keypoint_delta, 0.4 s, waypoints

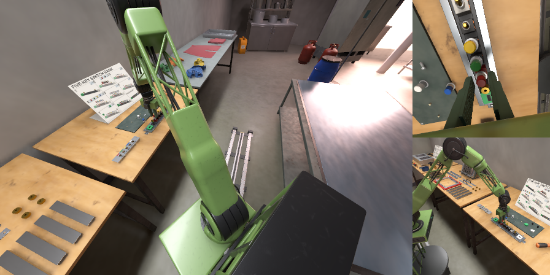R -370 623 775, -1 100 -1, 95 0 -31, 26. Base. Camera 676, 0 74 68, 100 0 0

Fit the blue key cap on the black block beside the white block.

R483467500500501495502501504
